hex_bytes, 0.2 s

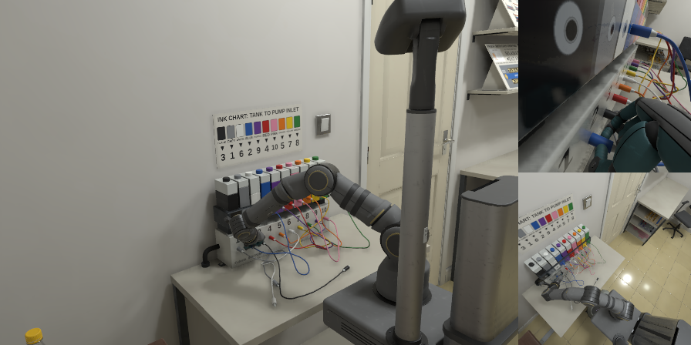R -60 632 1272, -31 84 45, 82 1 57, 1, tips 13 29 90, 15 49 92, 6 38 52. Base. Camera 696, -1 26 96, 100 5 0

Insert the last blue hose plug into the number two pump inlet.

7F4813801800800800FFF800800800800800800800800800804801800
